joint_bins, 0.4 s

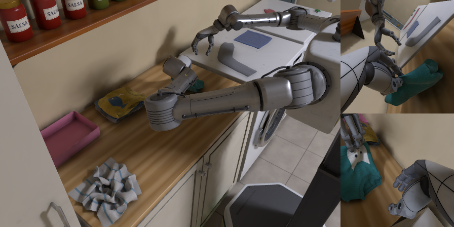R joints 54 54 -54 106 66 -52 25, 690 -141 132, -3 17 -98, 78 62 9, 39, tips 14 23 134, 25 79 135, 7 79 135, -12 79 132. L joints 60 58 -76 114 52 -18 2, 647 68 122, 39 -27 -88, -16 92 -35, 0, tips 19 -50 132, 27 -63 136, 5 -61 136, -12 -55 132. Torso joints 767. Base. Camera -101 976 915, 50 -55 -67, -74 -67 0

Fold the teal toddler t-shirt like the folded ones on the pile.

128 128 128 128 128 128 128 97 128 128 128 128 128 128 128 128 128 128 128 128 146 131 120 129 147 128 124 0 128 128 128 128 128 128 128 128 128 128 128 128 128 128 128 128
